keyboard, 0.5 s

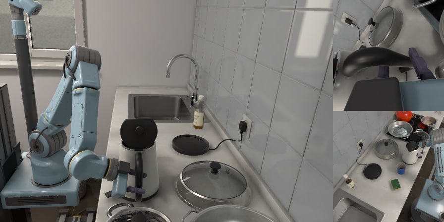R -50 508 724, 90 37 23, 0 53 -85, 41. Base. Camera 633, 2 36 93, 100 -5 0

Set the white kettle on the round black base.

> a1 r50 i1 x9
